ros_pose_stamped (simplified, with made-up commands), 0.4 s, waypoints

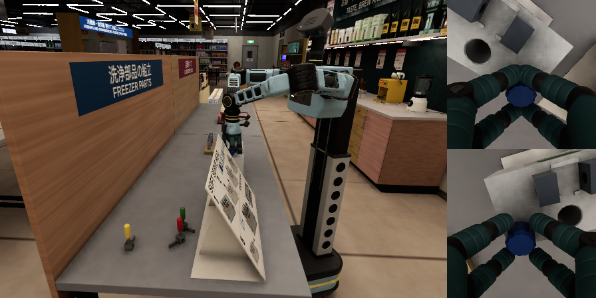R 439 -72 985, 0 0 -100, 53 85 0, 13, tips 18 -15 131, 19 15 131, -19 15 131, -19 -14 131. L 498 114 985, 1 0 -100, -29 96 0, 0, tips 19 3 129, 19 -6 130, -19 -5 129, -19 5 130. Base. Camera 806 1121 1375, -25 -91 -34, -97 26 2
right_pose: {position: {x: 0.4395, y: -0.0720, z: 0.9853}, orientation: {x: 0.274, y: 0.962, z: 0.000, w: 0.001}}
right_gripper: {position: 0.0132}
right_thumb: {thumb_x: 0.0184, thumb_y: -0.0148, thumb_z: 0.1312}
right_index: {index_x: 0.0186, index_y: 0.0147, index_z: 0.1309}
right_middle: {middle_x: -0.0186, middle_y: 0.0147, middle_z: 0.1309}
right_ring: {ring_x: -0.0186, ring_y: -0.0144, ring_z: 0.1312}
left_pose: {position: {x: 0.4985, y: 0.1141, z: 0.9846}, orientation: {x: -0.149, y: 0.989, z: -0.001, w: 0.003}}
left_gripper: {position: 0.0000}
left_thumb: {thumb_x: 0.0187, thumb_y: 0.0032, thumb_z: 0.1290}
left_index: {index_x: 0.0186, index_y: -0.0061, index_z: 0.1299}
left_middle: {middle_x: -0.0186, middle_y: -0.0046, middle_z: 0.1294}
left_ring: {ring_x: -0.0186, ring_y: 0.0047, ring_z: 0.1299}
base: {forward: 0.0000, left: 0.0000, turn_left: 0.000}

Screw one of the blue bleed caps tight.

right_pose: {position: {x: 0.4389, y: -0.0721, z: 0.9856}, orientation: {x: 0.327, y: 0.945, z: 0.000, w: 0.001}}
right_gripper: {position: 0.0025}
right_thumb: {thumb_x: 0.0184, thumb_y: -0.0087, thumb_z: 0.1313}
right_index: {index_x: 0.0186, index_y: 0.0097, index_z: 0.1309}
right_middle: {middle_x: -0.0186, middle_y: 0.0092, middle_z: 0.1309}
right_ring: {ring_x: -0.0186, ring_y: -0.0094, ring_z: 0.1312}
left_pose: {position: {x: 0.4977, y: 0.1139, z: 0.9840}, orientation: {x: 0.011, y: 1.000, z: -0.002, w: 0.002}}
left_thumb: {thumb_x: 0.0188, thumb_y: -0.0198, thumb_z: 0.1140}
left_index: {index_x: 0.0186, index_y: 0.0299, index_z: 0.1019}
left_middle: {middle_x: -0.0186, middle_y: 0.0294, middle_z: 0.1024}
left_ring: {ring_x: -0.0186, ring_y: -0.0302, ring_z: 0.1019}
base: {forward: -0.0001, left: 0.0001, turn_left: 0.000}
